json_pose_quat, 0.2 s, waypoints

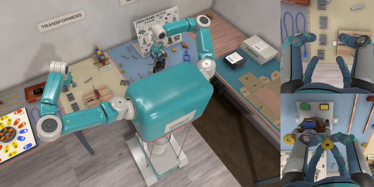R 362 -139 169, 0 1 -100, 67 74 0, 19, tips 0 -15 123, 16 0 122, 0 17 123, -16 0 122. L 374 461 230, 32 3 -95, 73 -64 22, 60, tips 0 37 123, 37 0 123, 0 -37 123, -37 0 123. Base. Camera -385 391 1128, 47 -26 -84, -47 -88 1
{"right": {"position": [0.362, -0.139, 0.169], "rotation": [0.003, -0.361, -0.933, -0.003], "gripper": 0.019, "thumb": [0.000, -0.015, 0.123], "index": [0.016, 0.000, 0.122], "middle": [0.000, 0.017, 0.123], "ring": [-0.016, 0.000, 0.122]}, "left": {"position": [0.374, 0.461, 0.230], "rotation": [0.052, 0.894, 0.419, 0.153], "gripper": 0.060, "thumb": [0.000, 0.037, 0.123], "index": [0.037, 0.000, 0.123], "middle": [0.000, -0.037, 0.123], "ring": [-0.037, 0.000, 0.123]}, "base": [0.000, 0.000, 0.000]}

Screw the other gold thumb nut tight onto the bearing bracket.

{"right": {"position": [0.362, -0.139, 0.166], "rotation": [0.003, -0.361, -0.932, -0.003], "gripper": 0.004, "thumb": [0.000, -0.002, 0.116], "index": [-0.002, 0.000, 0.113], "middle": [0.000, -0.003, 0.112], "ring": [0.002, 0.000, 0.113]}, "left": {"position": [0.373, 0.461, 0.230], "thumb": [0.000, 0.038, 0.124]}}
